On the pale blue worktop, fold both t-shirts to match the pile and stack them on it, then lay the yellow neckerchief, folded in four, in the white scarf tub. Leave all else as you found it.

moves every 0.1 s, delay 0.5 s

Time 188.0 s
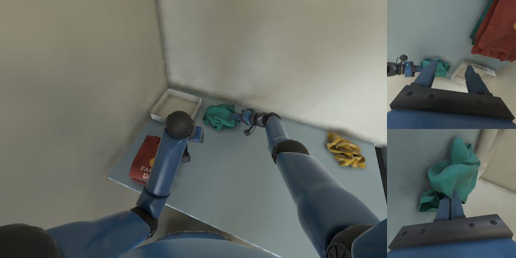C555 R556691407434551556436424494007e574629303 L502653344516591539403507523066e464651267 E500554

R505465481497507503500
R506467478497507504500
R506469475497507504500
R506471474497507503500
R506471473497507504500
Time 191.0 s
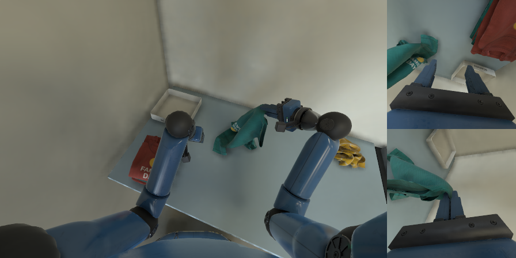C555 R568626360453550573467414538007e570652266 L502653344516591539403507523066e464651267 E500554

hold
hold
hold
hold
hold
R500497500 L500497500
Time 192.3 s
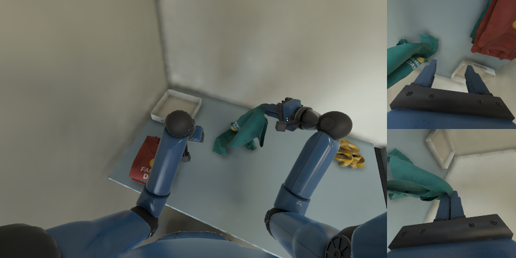C555 R568625360453550573467414538007e570653266 L502652344516591539403507523066e464652267 E500554

R500480500e500480500 L500481500e500481499
R500480500e500480500 L500480500e500480499
R500479500e500480500 L500480500e500480500
R499480500e500480500 L500480500e500480500
R500480500e500480499 L500480500e500480500
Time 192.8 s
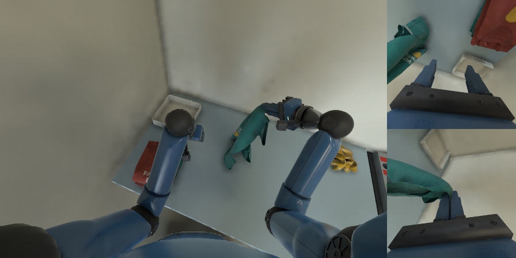C555 R568624360453550573467414538007e570651267 L502651344516591539403507523066e464651268 E500554

R500480500e500480499 L500480500e499480499
R500483499e499481497 L500483499e498481497
R500489499e498484495 L499489499e497484496
hold
L500499500
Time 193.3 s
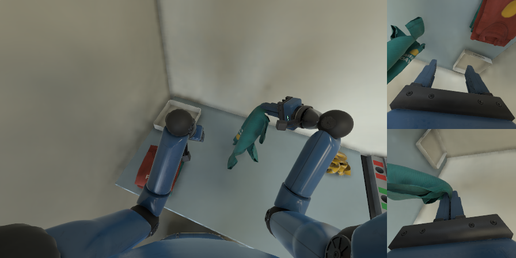C555 R568624360453550573467414538007e570652267 L502651344516591539403507523066e464652268 E500554

hold
hold
L500499500
hold
B498498497
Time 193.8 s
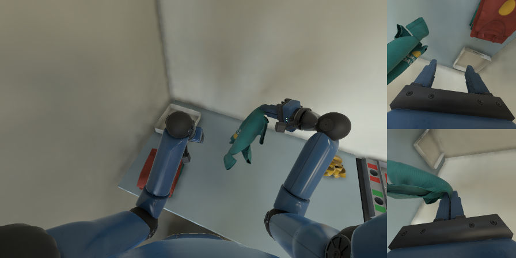C555 R568626360453550573467414538007e570652266 L502653344516591539403507523066e464651267 E500554

B493493486
B486487472
B479480458
R506498495 B474475448
B470471441
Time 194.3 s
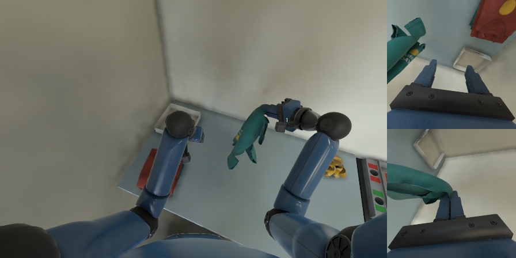C555 R568626360453550573467414538007e569652265 L502653344516591539403507523066e464651267 E500554

B469470438
B469472439
B472475444
B476479452
B483484464
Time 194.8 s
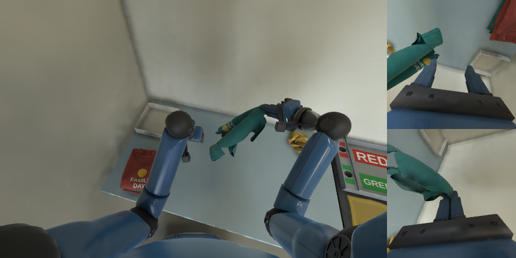C555 R568626359453550573467414538007e567652268 L502653343516591539403507523066e461651267 E500554

B490490477
hold
hold
hold
hold
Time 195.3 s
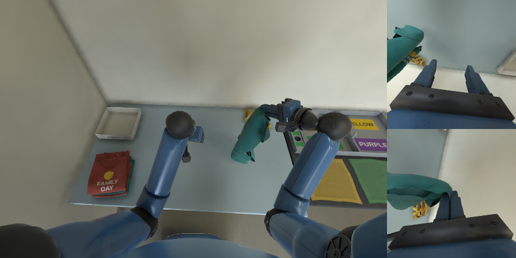C555 R568626360453550573467413538007e569652267 L502652344515591539403507523066e463651268 E500554

hold
hold
hold
hold
hold
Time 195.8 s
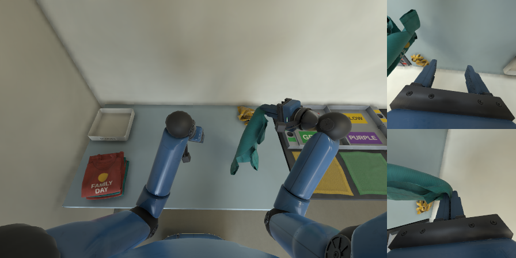C555 R568626359453550572467414538007e570652265 L503653343516591539403507523066e464651266 E500554

hold
hold
E500495
E500487
E500482
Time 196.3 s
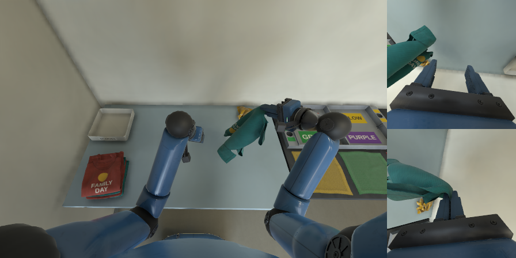C555 R568626360453550573467414538007e569652266 L502653344516591539403507523066e463651268 E500554

E500485
hold
hold
hold
hold
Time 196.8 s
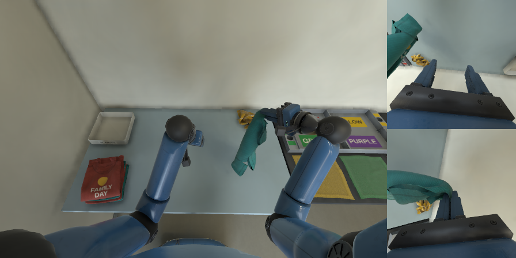C553 R568627359453550573467414538007e569652265 L502653343516591539403507523066e464652267 E500552

hold
hold
hold
R494496500 L493501501502503500500
R487491500500499501500 L485502502505506500500
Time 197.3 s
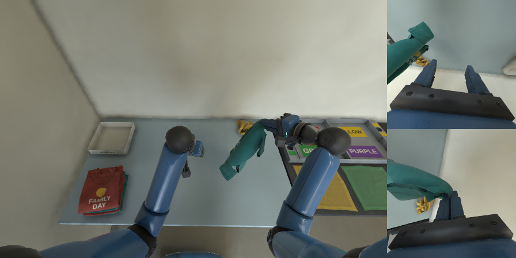C551 R568627359453550573467414538007e570653265 L502654343516591539403507523066e464653266 E500550

R481487499 L478503502507509500500
R476484499501499502500 L473504502509511500503
R475482499501499502500 L470504503509511500500
R476482499501499502500 L471504503509511500500
R476483500501498502500 L472504503510512500500
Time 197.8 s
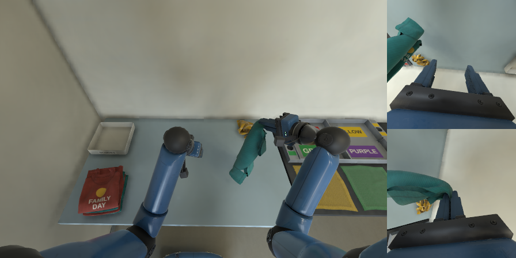C551 R565626359452550572467413538007e569653266 L499655343517589542404506527066e461654264 E500550

R476484500 L472505503510512500500
R476483499500499502500 L472504503509512500500
R475483499501499502500 L472504502509512500503
R475483500501498502500 L471504502510511500500
R476483499 L471504502510511500500
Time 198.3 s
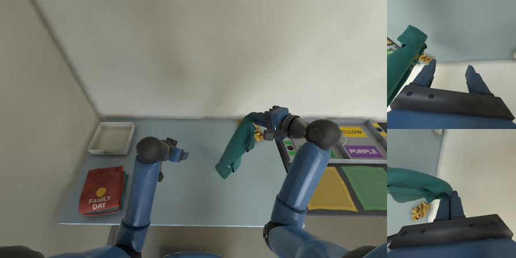C551 R552617359449547572469412536007e567652270 L484657345528581551412500548069e452657253 E500550

R476483499501499502500 L472504502509512500500
R476483500501499502500 L473504502509512501500
R476483500500498502500 L472505502509512501500
R476483499500498502500 L472504502509511500503
R478485499 L475503502509510500500
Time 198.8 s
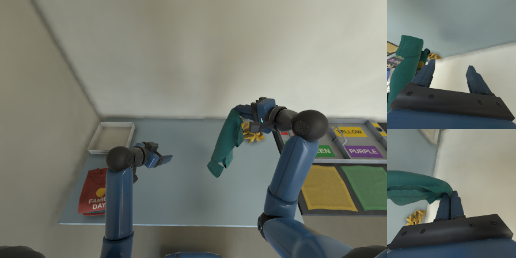C551 R540609359446545571470411535007e564650275 L470659346540572557424491564072e449658245 E500550

R481487500501499501500 L479503501508509500500
R486490499501499501500 L484502501505507500500
R491493499 L489501501503505500500
R496496499 L495501500502502501500
hold
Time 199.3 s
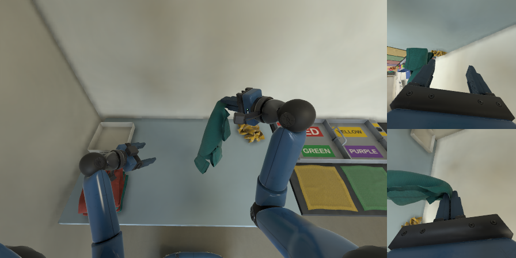C551 R527599358443543570472410533007e559647283 L454661347553562559440478577072e447658244 E500550

L501499499500500500500
hold
hold
hold
hold
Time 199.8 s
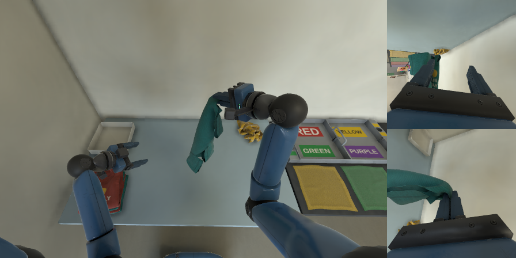C551 R521596358442542570473409532007e556645287 L448663348558557558448472580075e446658246 E500550

L500500500
R501500500 L501500500
hold
hold
L500500500
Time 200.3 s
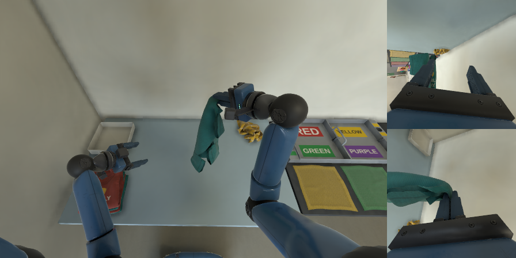C551 R521596358442542570473409532007e556645287 L448662348558557558448472581075e446658246 E500550

hold
hold
hold
hold
hold
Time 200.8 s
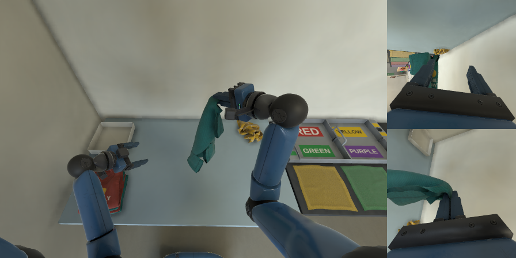C551 R521596358442542570473409532007e556645287 L448662348558557558448472580075e445658246 E500550

hold
hold
hold
hold
hold
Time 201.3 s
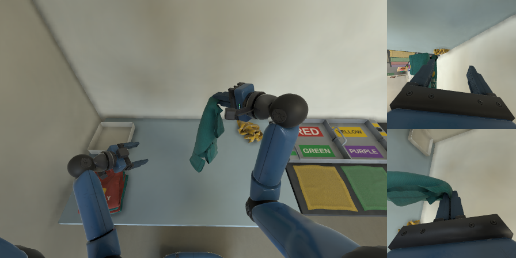C551 R521596358442542570473409532007e556645287 L448663348558557558448472581075e445658246 E500550

hold
hold
hold
hold
hold
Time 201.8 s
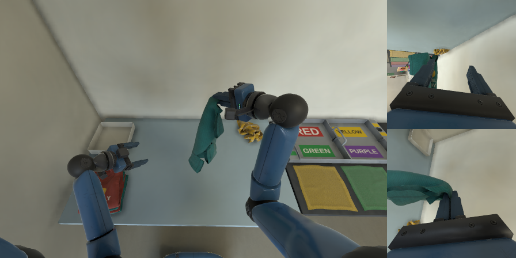C551 R521596358442542570473409532007e556645287 L448663348558557558448472581075e445658246 E500550

hold
hold
hold
hold
hold
hold
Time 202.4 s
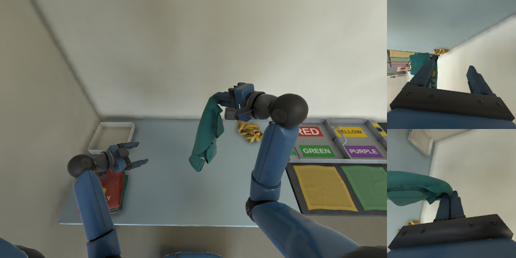C551 R521596358442542570473409532007e556645287 L448663348558557558448472581075e445658246 E500550

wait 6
R499499503500501501500 L506493497501498498500
R499499506500502501500 L513486495501496495497
R499499508500503500500 L521480493502495493500
R498499510500504500500 L526476492503493491500
R498500512500504500500 L528474493503492490500
R498499512500504500500 L529474494504492490500
R497499513500504500500 L529475496504493490496
R497500513500504500500 L529476497503493490493
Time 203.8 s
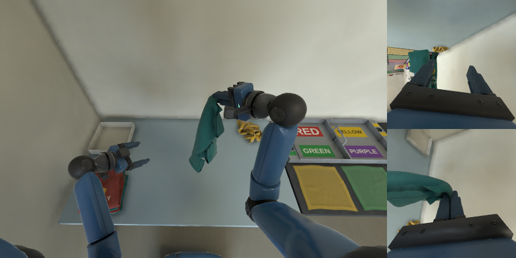C551 R521596360443542571474409533007e555644287 L452658346558554561443474578075e448658242 E500550

R497500513500505500500 L530476499503492489500
R497499513501505500500 L531477500504492490500
R498499513501504500500 L531479502504493491500
R498500513500504500500 L532479503504494492496
R497500513500505501500 L532480505504494493500
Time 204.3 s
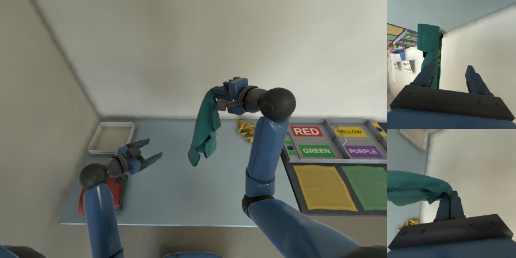C551 R520596366448542574476409535007e552643289 L466646344557541571429480568068e450658233 E500550

R497500513500505501500 L532481507504494493500
R498499513500504500500 L532482508504494493500
R498499513500504500500 L531483509504494493496
R498500511500504500500 L529485509504495493500
R498500509500503500500 L525487508503496494500
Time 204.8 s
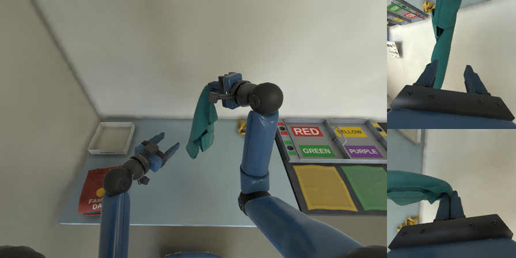C551 R518596374455542579478409536007e550642291 L483634344552526581418490556061e448657227 E500550

R499499507500502500500 L518490507502497496500
R499499504500502500500 L512494505502498498500
R499499502 L506498502501499499500
hold
hold
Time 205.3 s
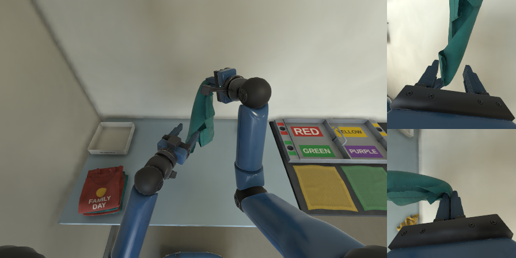C551 R517596381461542582482409538007e547640293 L501624349545513588411497546057e447658234 E500550

hold
hold
hold
hold
hold
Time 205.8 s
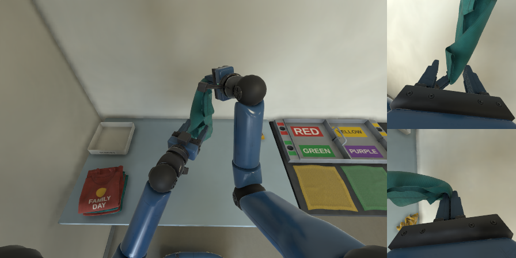C551 R516596383464543583483410539007e546639294 L507621351542509590410500543057e449658239 E500550

hold
hold
hold
hold
hold
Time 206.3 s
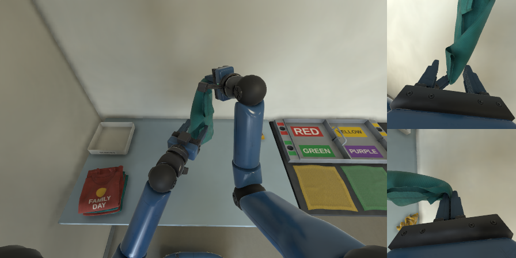C551 R516596383464543583483410539007e546639294 L507621351542509590410500543057e448658239 E500550

hold
hold
hold
hold
hold
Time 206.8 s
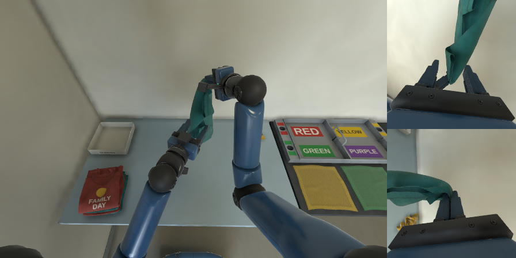C551 R516596383464543583483410539007e546639294 L507621351542509590410500543057e448658239 E500550

hold
hold
hold
hold
hold
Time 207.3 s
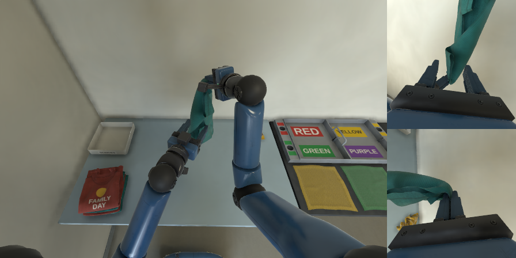C551 R516596383464543583483410539007e546639294 L507621351542509590410500543057e449658239 E500550

hold
hold
hold
hold
hold
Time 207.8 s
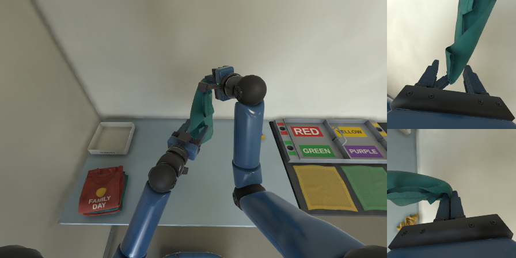C551 R516596383464543583483410539007e546639294 L507621351542509590410500543057e448658239 E500550

L502500505500502500496
L505500510500505500490
L508499515500507500500
L510500519500508500487
L511500520500509500500
L512500519500509500500
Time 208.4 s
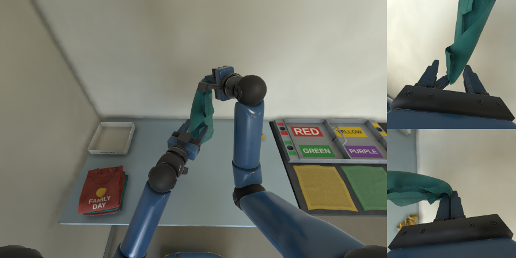C551 R516596383464543583483409539007e546639294 L507622352544509590410500544057e449658240 E500550

L512500518500506500500
L513500517500504500500
L513500515500503500500
L511500513500502500500
L509500509
